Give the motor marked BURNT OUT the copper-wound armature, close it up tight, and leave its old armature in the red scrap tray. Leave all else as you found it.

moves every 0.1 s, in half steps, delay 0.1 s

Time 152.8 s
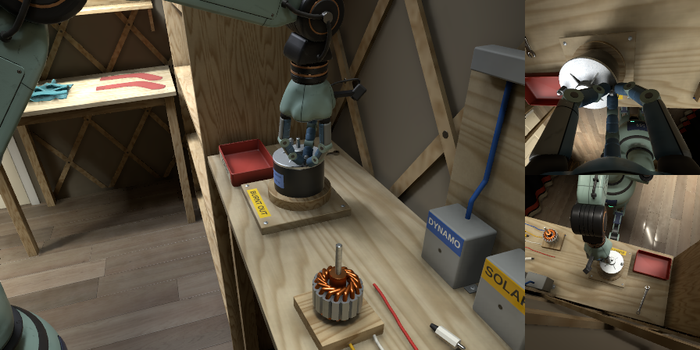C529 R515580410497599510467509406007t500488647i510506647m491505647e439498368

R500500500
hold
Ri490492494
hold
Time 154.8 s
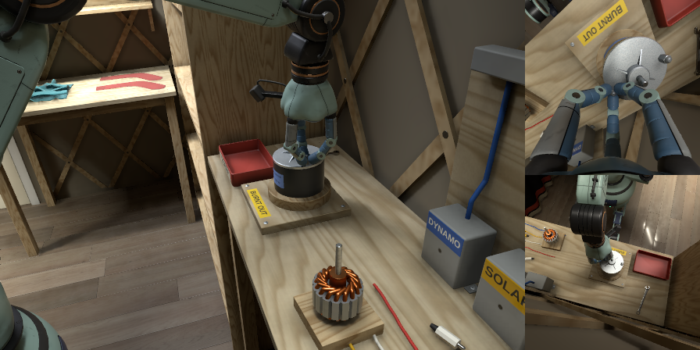C529 R515580409497599510558493581005t500490646i510505647m491506646e439498369

R500498500505384486500
R500498500505382486500i484491491m511491493
R500498500503384486500
R500498500503386488500
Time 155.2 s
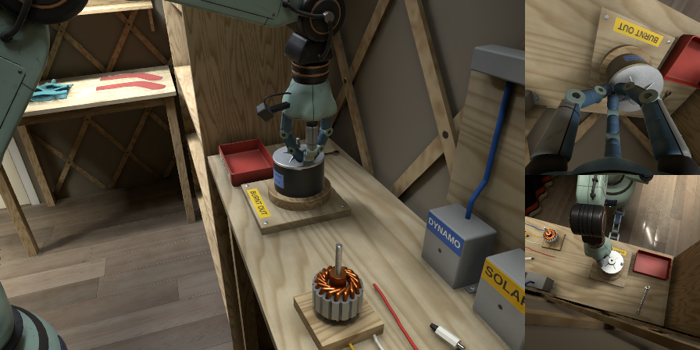C529 R516580409497599510474489596005t500490646i510506647m491506646e439498369

R500498500503384488500
R500498502505384486500
R498498502505384486500t501510495i485490490m513492492
R498498500505384488500
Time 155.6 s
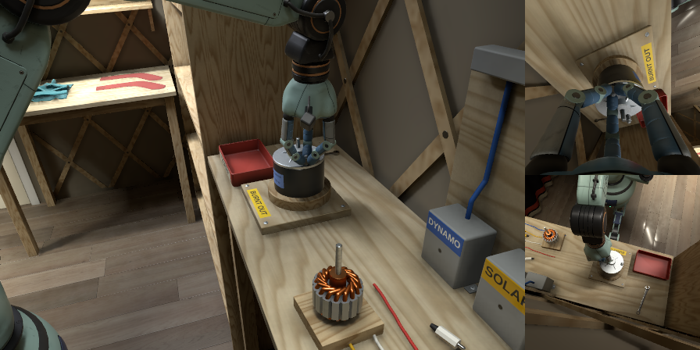C529 R516580410497599510410493543005t500490647i509506647m490505646e439498369

R500498500503392488500
R500498500503432492500
hold
hold
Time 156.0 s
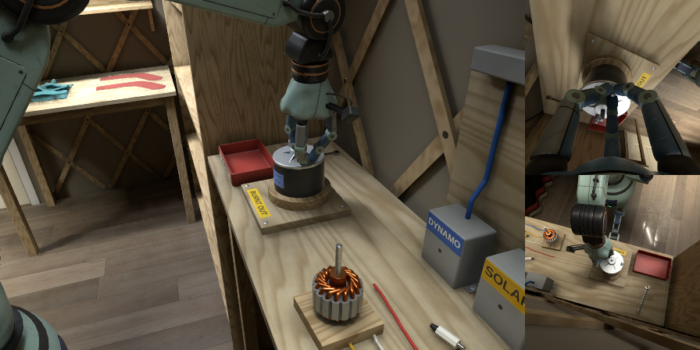C529 R515580410497599510402499481005t500490647i509505647m490505646e439498369

Rt500508496i490493493m509495494
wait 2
Rm510495495
hold
R498496500
hold
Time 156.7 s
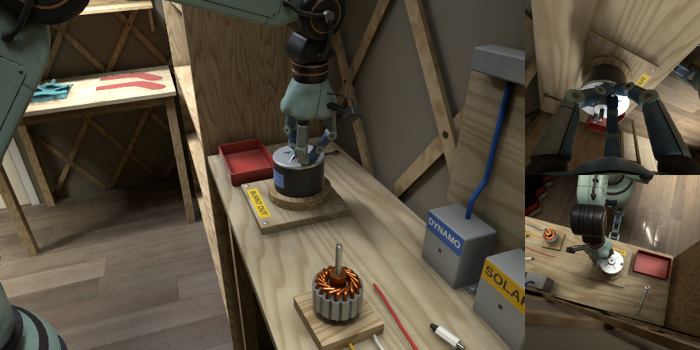C529 R515580410497599510402499481005t500490647i509506647m490505646e439498369

hold
R500492500t500507497i491495495m508496496
R500486500500508500500t500502499i497498499m503499499
R500484500498548504500t500499500i501500500m499501500
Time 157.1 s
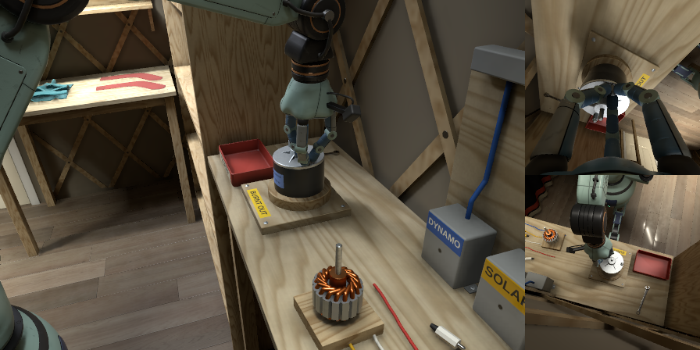C529 R515579410497599510402499482006t500489647i510506647m491505646e439498368

R498488500497590510500t500496500i503501500m496502500
R500498500497610514500t500494500i505503500
R500500500497614514500
R500500500495616514500m498501500
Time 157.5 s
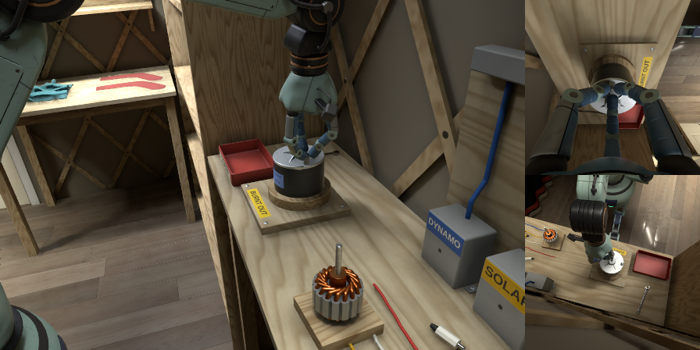C529 R515577410497599510412493546012t500486647i512507647m488507646e439498368

R500500500495616514500
R500500500497616512500
R500500500497616512500
R500500500495614514500
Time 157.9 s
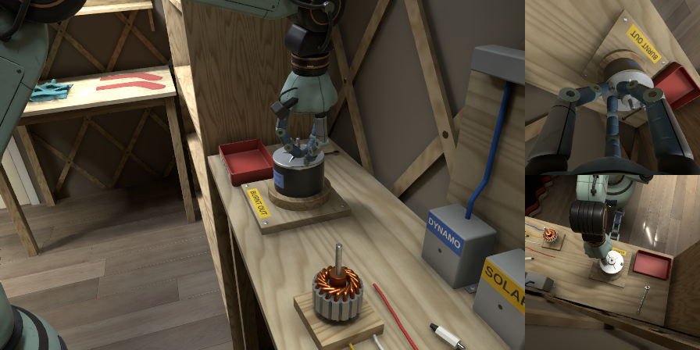C529 R515577410497599510479489597015t500484646i514508647m487507646e439497368

R500500500495616514500
R500500500497616512500
R500500500497616512500
R500500500497614514500
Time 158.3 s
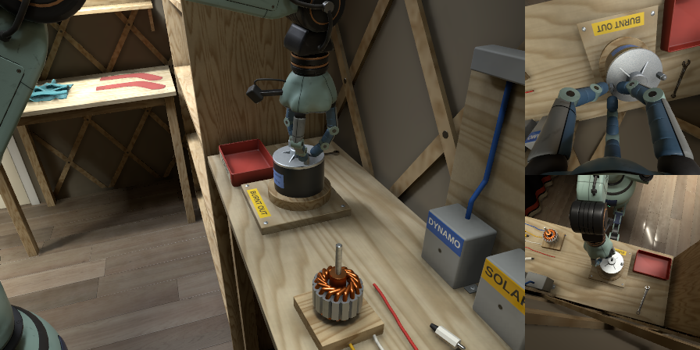C529 R515577410497599510561494579015t500484646i514508647m487507646e439497368

R500500500497616514500
R500500500495614512500
R500500500495614512500
R500500500497616514500
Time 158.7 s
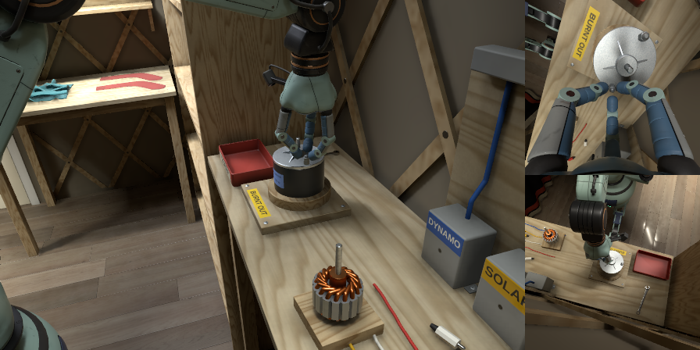C529 R515577410497599510600502504015t500484646i514508647m487507646e439498368

R500500500497616514500
R500500500495616512500
R500500500495616512500
R500500500497614512500
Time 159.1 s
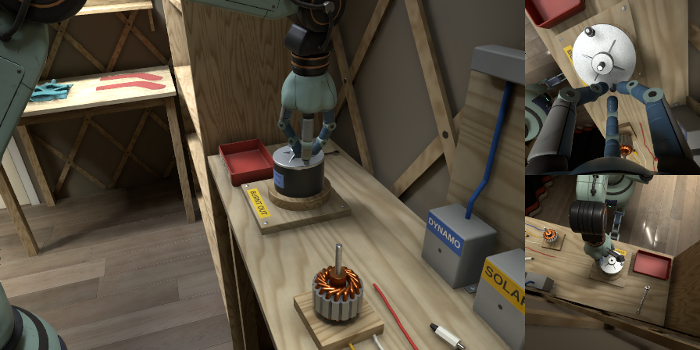C529 R515577410497599510567509426015t500484646i514508647m487507646e439498368

R500502500497616512500
R500506500497616512500
R500508500497606512500
R500510500497566508500
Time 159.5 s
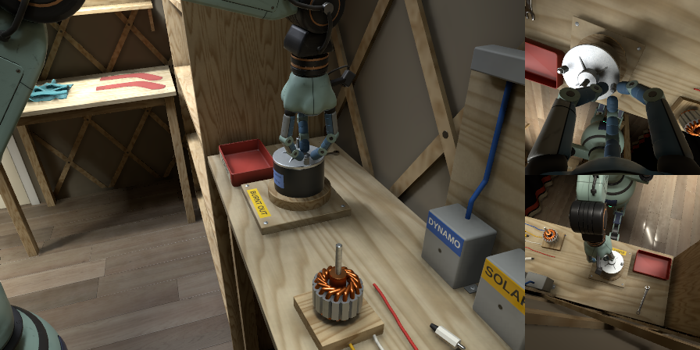C529 R515578410497599510487510401015t500484646i514508647m487507646e439498368

R500512500
hold
R500502500500500500500
hold
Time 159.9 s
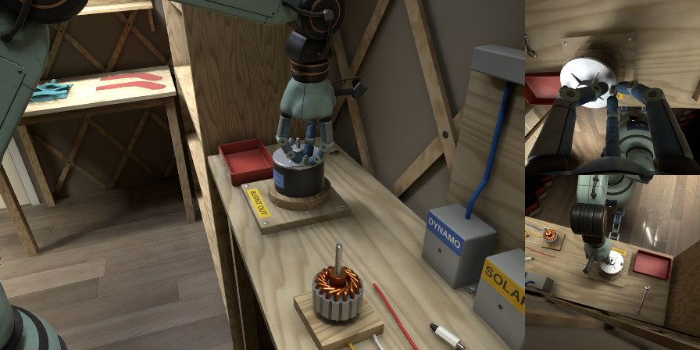C529 R515579410497599510467509406015t500484646i514508647m487507646e439498369

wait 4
R500502500
hold
hold
hold
Rt500505500i495498500m504498500
hold
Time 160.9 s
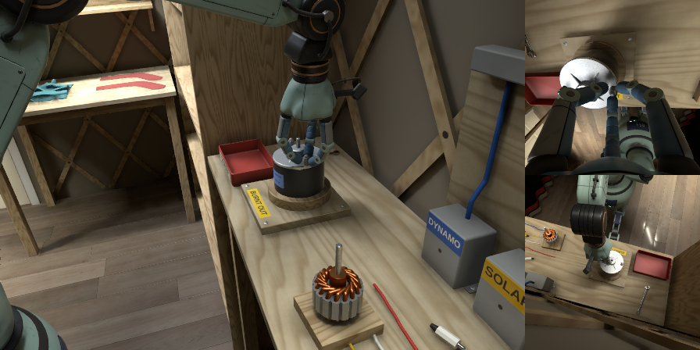C529 R515580410497599510467509406015t500484647i514508647m487507646e439498369

Rt500505500i495497500
Rt500501500i495497500m504498500
R500502500t500502499i497498498m502499499
Rt500506497i492495495m507496496
Rt500511494i487492491m512493492
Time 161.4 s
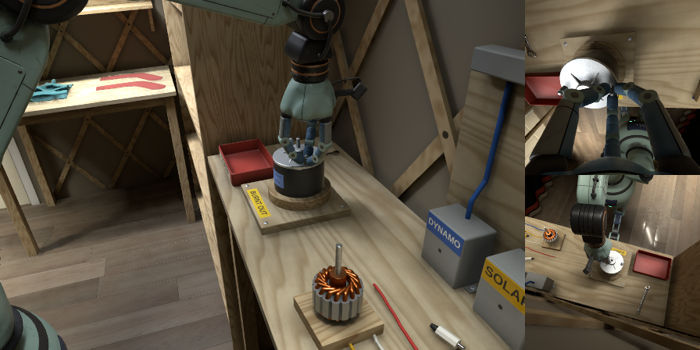C529 R515580410497599510467509406007t500488647i510506648m490506647e439498369

Rt500511494i486492491m513493492
R500500500
Ri487492492
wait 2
R500500500500474498500
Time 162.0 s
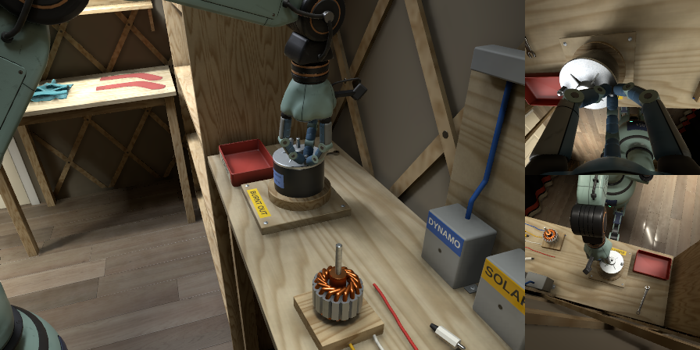C529 R515580410497599510467509406005t500489646i509505646m491505646e439498369

R500498500503428492500
R500498500503396488500
R500500500505388486500
R500500500505384488500
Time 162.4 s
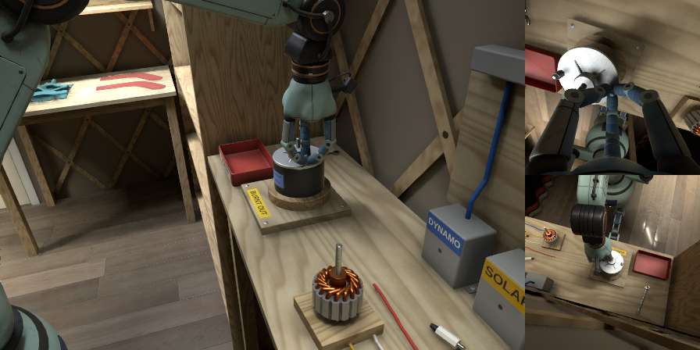C529 R515580410497599510524510403005t500490646i509506646m491505646e439498369

R500498500503386488500
R500498500503386488500
R500498500505384486500
R500500500505384488500
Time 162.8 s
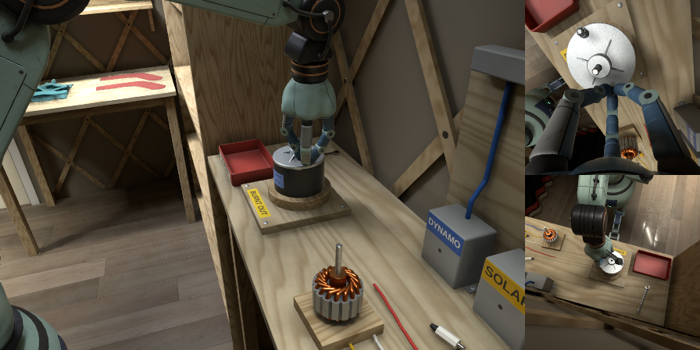C529 R515580410497599510584508446005t500490646i509506647m491505646e439498369

R500498500503386488500
R500498500503384488500
R500498500505384486500
R500500500505384486500
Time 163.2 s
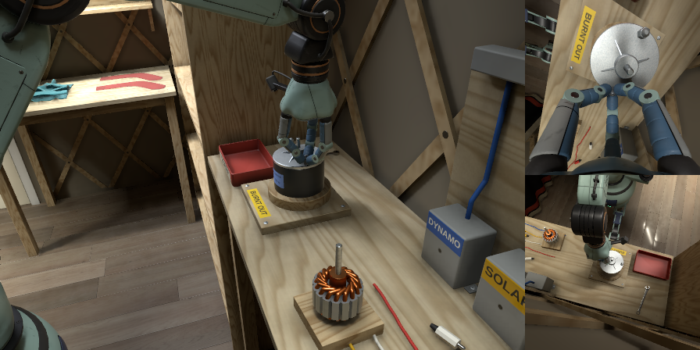C529 R515580410497599510592499540005t500490646i509506647m491505646e439498369

R500498500505384488500
R500498500503384488500
R500500500503386488500
R500498500505386486500
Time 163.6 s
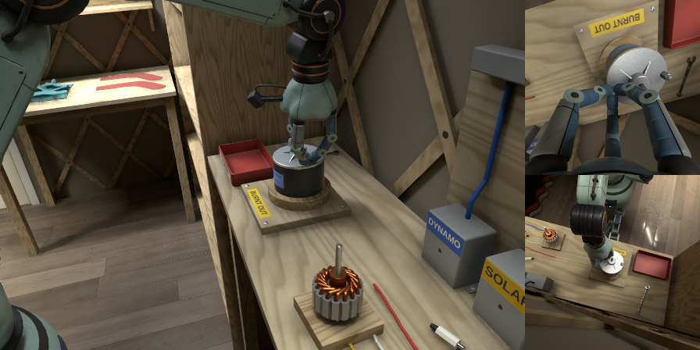C529 R515580410497599510529491595005t500490646i509506647m491505646e439498369

R500498500505384486500
R500498500503384488500
R500498500503384488500
R500500500505386488500
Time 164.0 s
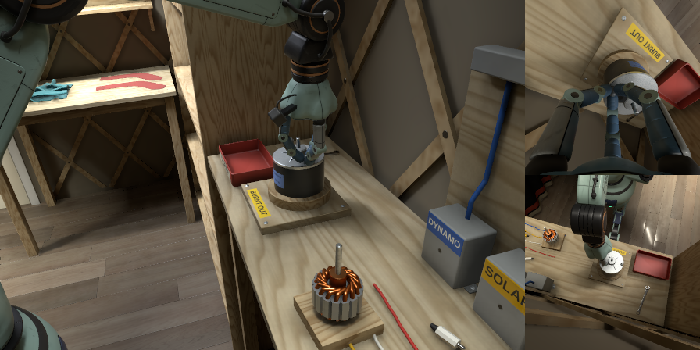C529 R515580410497599510454490588005t500490646i509506647m491505646e439498369

R500498500505384486500
R500498500505384486500
R500498500503384486500
R500498500503412490500
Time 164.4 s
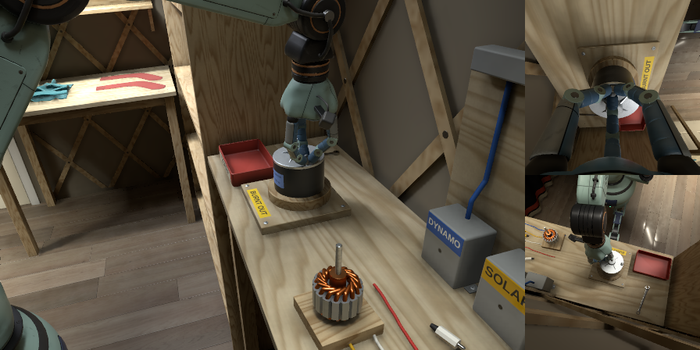C529 R516580410497599510401496511005t500490646i509506647m491505646e439498369

R500498500502456496500
hold
hold
Rt500505497i491493494m509495494
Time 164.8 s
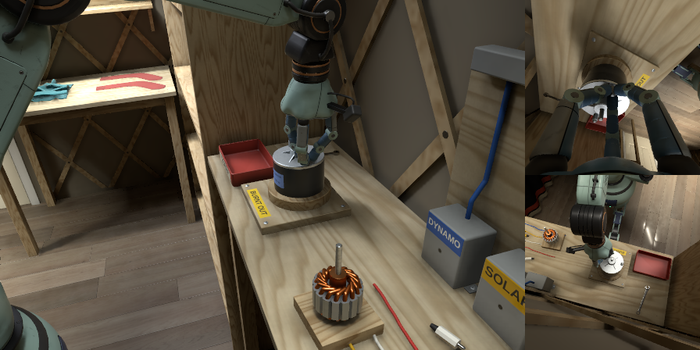C529 R516579410497599510402499481005t500490646i509506647m491505646e440498369

hold
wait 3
R500492500t500503499i496497498m505498498
R500488500500508500500t500500501i499500500m501500500
R500486500498548504500t500498500i502501500m498501500
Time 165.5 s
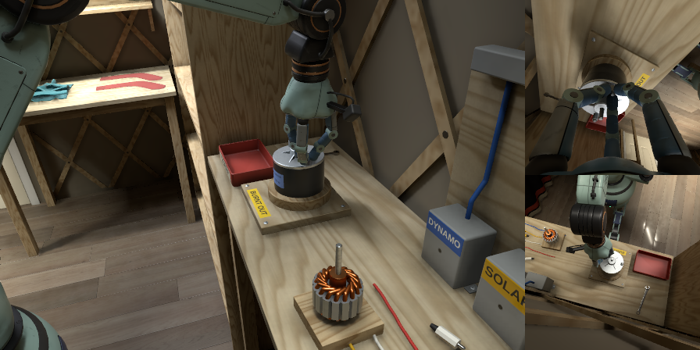C529 R515579410497599510402499482006t500489646i510506647m490505646e439498369

R500488500497590510500t500497500m497501500
R500494500497610512500i502501500
R500498500495614514500t500498500i503502500m498501500
R500500500495616514500m499501500
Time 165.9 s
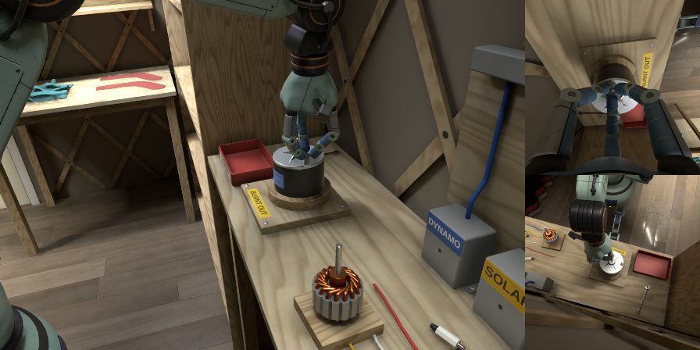C529 R515577410497599510418492556011t500486646i511507647m488506646e439498368

R500502500497614512500t500499500i502501500
R500502500497616512500
R500500500497616514500m499501501
R500500500497616514500
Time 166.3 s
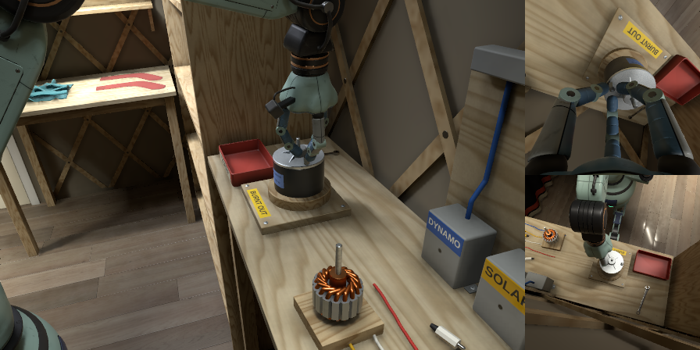C529 R515577410497599510490490599014t500485646i513508647m487507646e439498368

R500500500495616514500t500499500
R500500500495614514500
R500500500497614512500
R500500500497616512500
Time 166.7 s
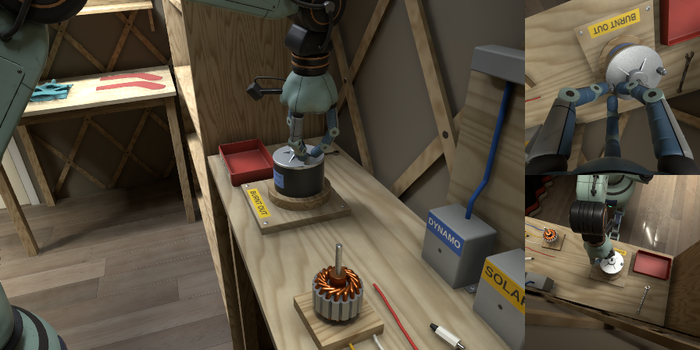C529 R515577410497599510570495572015t500484646i513508647m486508647e439498368

R500500500497616512500
R500500500495616514500
R500500500495616514500
R500500500497616512500
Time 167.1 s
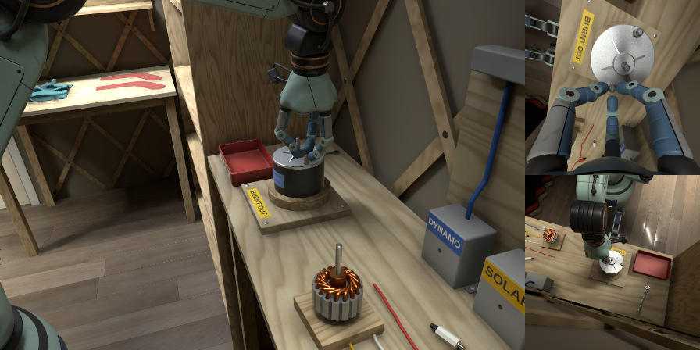C529 R515577410497599510600503504015t500484646i513508647m486508647e439498368

R500500500497616512500
R500500500497614512500
R500500500495616512500
R500500500495616514500
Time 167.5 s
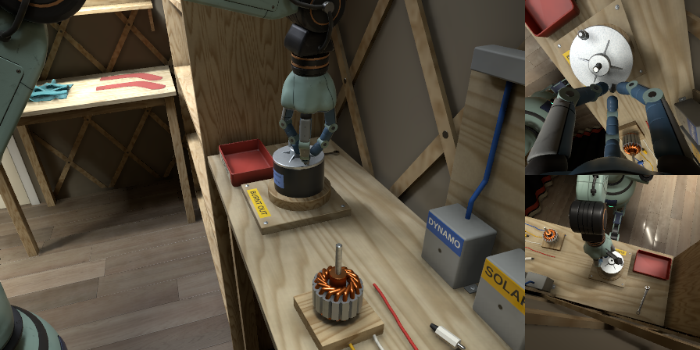C529 R515577410497599510558510419015t500484646i513508647m486508647e439498368

R500500500497614512500
R500504500497614512500
R500508500497608512500
R500512500497568508500
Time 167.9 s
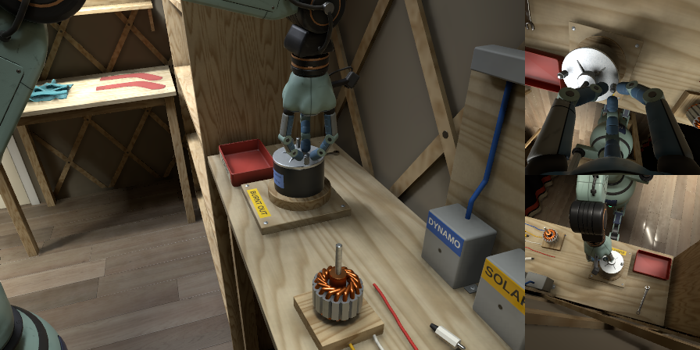C529 R515578410497599510478509403015t500484646i513508647m486508647e439498368

R500512500
hold
hold
R500500500500500500500
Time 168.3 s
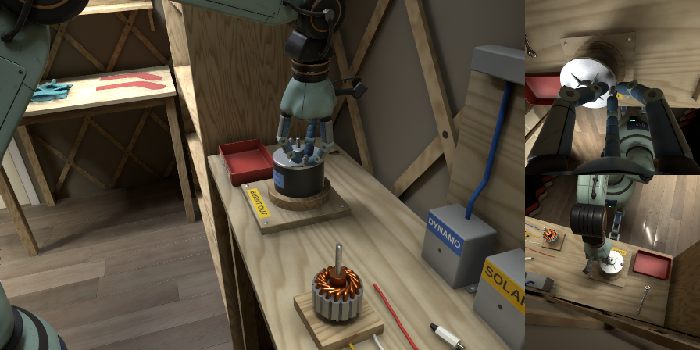C529 R515579410497599510467508406015t500484646i513508647m486508647e439498369

hold
Rt500504501i496497500m505497500
R500502500
R500504500t500505500i496497500m505497500
Rt500506500i495497500
Rt500503499i497498499m504498498
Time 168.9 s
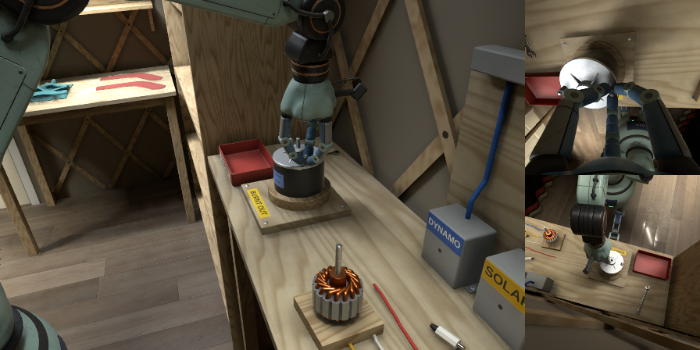C529 R515580410497599510467508406007t500489648i510506648m490506648e439498369

Rt500506496i492495495m510495494
R500502500500492498500t500510494i487493491m515492491
R500500500502452494500t500508495i490494493m511494493
R500498502503408490500i491495494
R500498502503388488500i490494494m511494493
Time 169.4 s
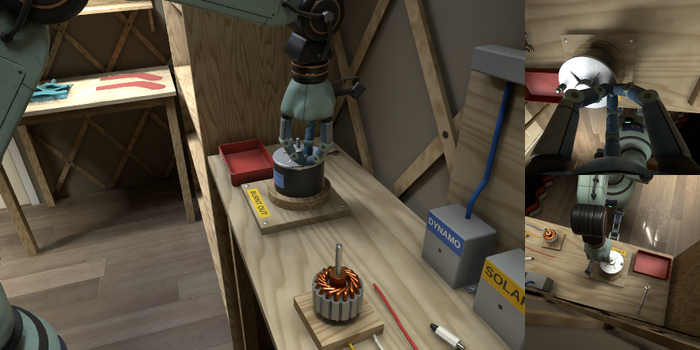C529 R515580410497599510492510401005t500489646i509505646m491505647e439498369

R500498500505386488500t500509496i488493493m513493493
R500498500505386488500t500510495i487492492m514492492
R500498500505386486500i486492491m514492491
R500498500505384486500
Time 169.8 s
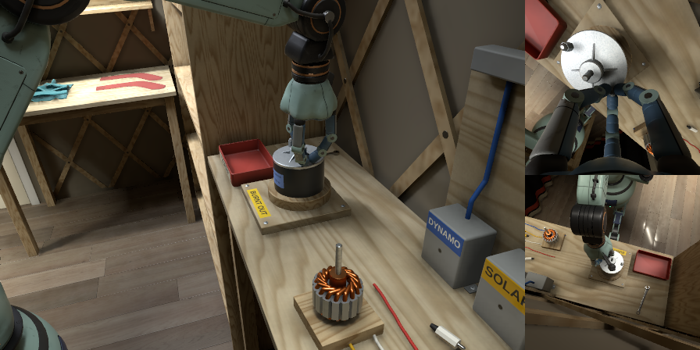C529 R515580410497599510570509429005t500489646i509505646m491505647e439498369

R500498500503384486500
R500498500503384488500
R500498500503382488500
R500498500505384488500
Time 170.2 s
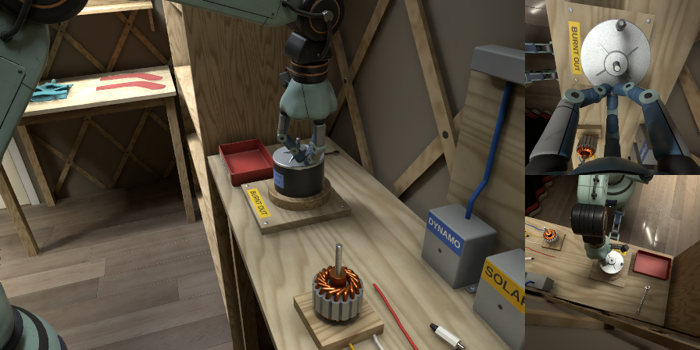C529 R515580410497599510600502508005t500489646i509505646m491505646e439498369

R500498500505384486500
R500498500505382486500
R500498500503386488500
R500498500503386488500
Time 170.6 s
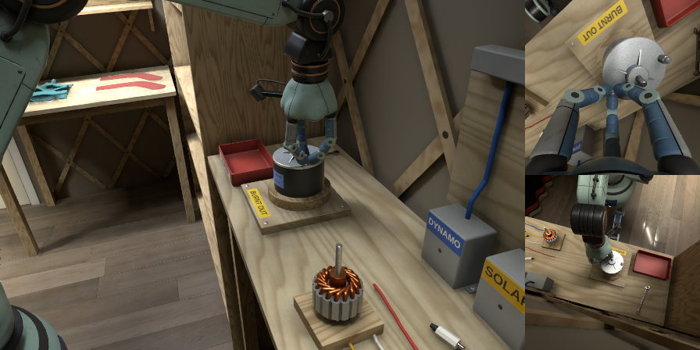C529 R515580410497599510558493581005t500490646i509505646m491505646e439498369

R500498500505384486500
R500498500505384486500
R500498500503386488500
R500498500503384488500
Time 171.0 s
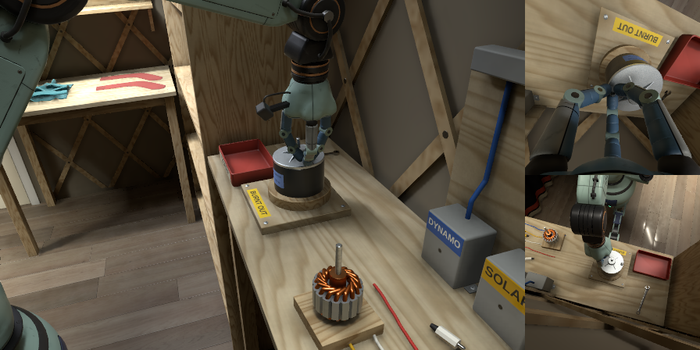C529 R515580410497599510475489596005t500490646i509506646m491505646e439498369

R500498500505384486500
R500498500505384486500
R500498500503386486500
R500498500503384488500i487491491m515493491
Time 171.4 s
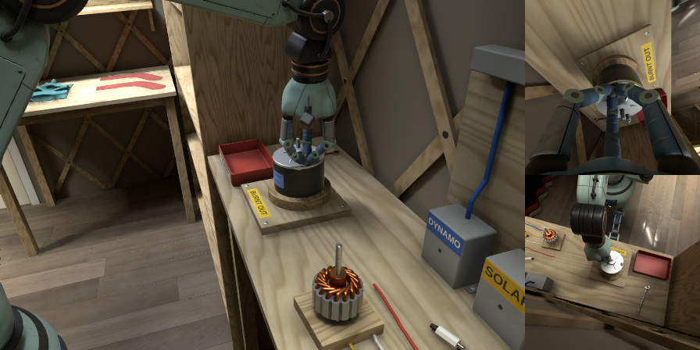C529 R515580410497599510410493542005t500490646i509506646m491505646e439498369

R500498500503392488500
R500498500503432492500
hold
Rt500508496i489493493m513494493
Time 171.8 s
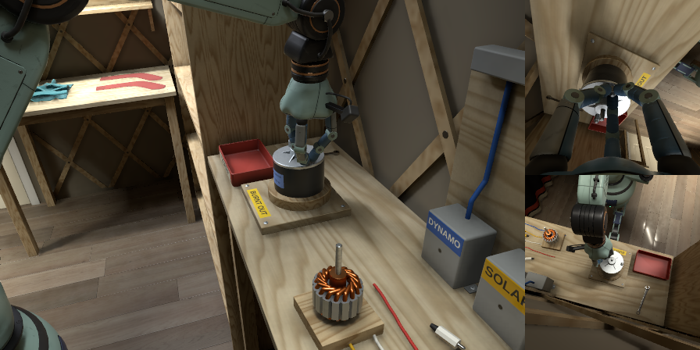C529 R515579410497599510402499481005t500490646i509505646m491505647e439498369

Rt500506497i491494495m511495495
Rt500505498i493496496m508496496
R500494500t500502499i497498498m503499498
R500490500500508502500t500499500i501500500m499500500
R500486500500548506500t500497500i502501500m497501500
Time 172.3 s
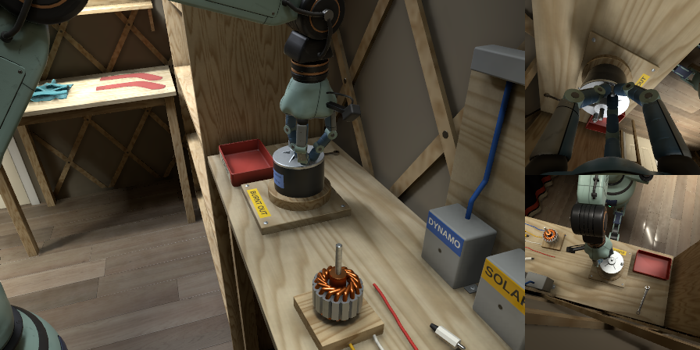C529 R515579410497599510402499482007t500489647i510506647m490506647e439498369

R500488500497590510500t500497499i502501499m497501499
R500494500497610512500
R500498500495616512500t500498500i502501500m498502500
R500500500495616514500
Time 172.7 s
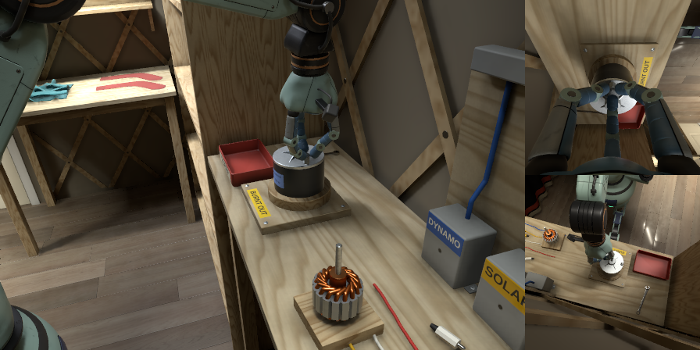C529 R516577410497599510412493546012t500486646i512506646m488507646e439497368

R500500500497616514500i501501501m499501500
R500500500497614512500
R500500500497614512500
R500500500497616514500
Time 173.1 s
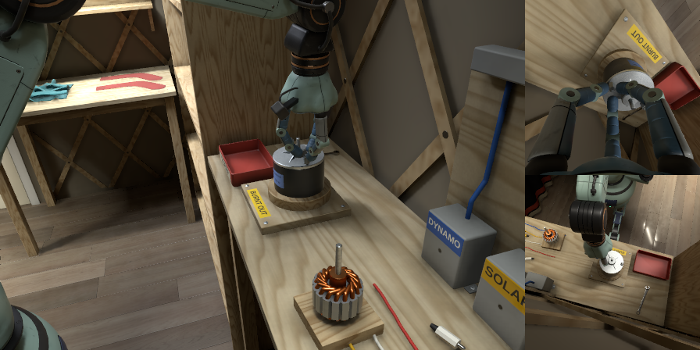C529 R515577410497599510479490597014t500485646i513507647m487508646e439497368

R500500500497616514500
R500500500495614514500
R500500500495614514500
R500500500497616512500
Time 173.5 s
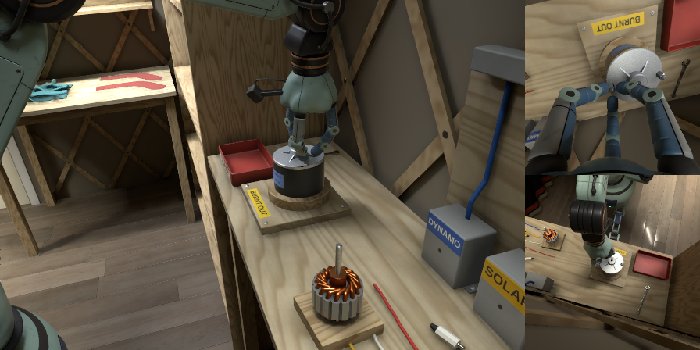C529 R515577410497599510562494579015t500485646i513508647m487508646e439498369

R500500500497616512500
R500500500497616512500
R500500500497616514500
R500500500497614514500
